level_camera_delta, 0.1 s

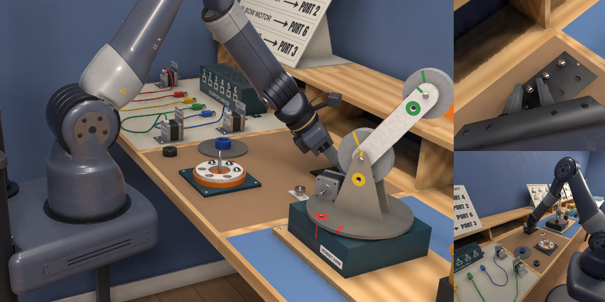R 265 550 1298, 67 74 2, 4 -1 -100, 30. Camera 573, 1 38 93, 100 -3 0

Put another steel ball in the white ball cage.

R500500500501500500480
